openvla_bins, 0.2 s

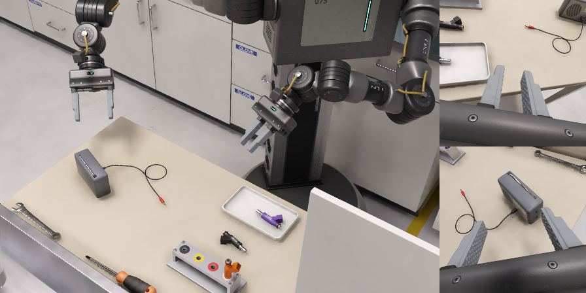R -327 -81 1523, 10 98 -20, -99 8 -9, 74. L 72 -6 1480, -68 73 2, -57 -55 61, 24. Camera 1103, 0 -74 -67

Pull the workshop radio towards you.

111 136 125 128 109 110 172 128 128 128 128 128 128 55
